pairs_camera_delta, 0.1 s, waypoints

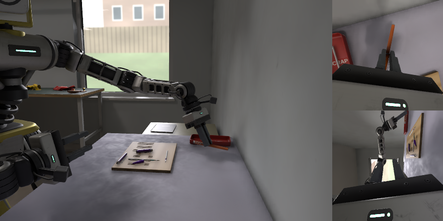R -210 79 629, 51 -26 82, 21 96 17, 27. L 151 117 897, 39 92 -8, -58 18 -79, 11. Base. Camera 334, 0 -98 -19

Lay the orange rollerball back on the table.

R: position x=+0 y=+0 z=+0 rotation rx=+0.1 ry=-0.2 rz=+0.2 | L: position x=+13 y=+31 z=+11 rotation rx=-1.6 ry=-5.4 rz=-0.8 grip=-11 | base forward=+0 left=+0 turn_left=+0.0
